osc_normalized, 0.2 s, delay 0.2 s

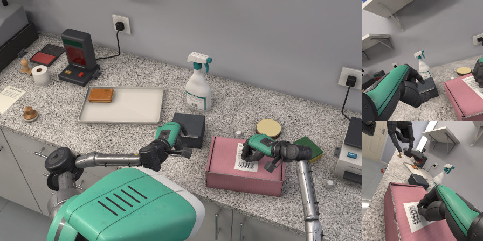R 569 -87 108, 3 39 -92, 42 83 36, 0, tips 15 42 124, 21 52 126, 4 50 125, -12 51 122, -28 53 109. L 486 100 210, 53 -17 -83, -83 -31 -47, 13, tips 15 -27 124, 15 -67 125, 6 -43 74, -10 -41 66, -21 -39 60. Base. Camera -380 -333 1295, 62 32 -72, 41 -91 -5

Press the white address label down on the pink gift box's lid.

[-0.003, -0.245, 0.144, 0.026, 0.063, -0.141, 0.03, 0.002, -0.036, -0.007, -0.006, 0.024, -0.003, 0.003, 0.040, -0.008, 0.005, 0.022, -0.005, 0.001, 0.023, -0.001, 0.000, 0.000, 0.000, 0.000, 0.000, 0.000, 0.73, 0.000, 0.000, 0.000, 0.000, 0.000, 0.000, 0.000, 0.000, 0.000, 0.000, 0.000, 0.000, 0.000, 0.000, 0.000, 0.000, 0.000, 0.000]
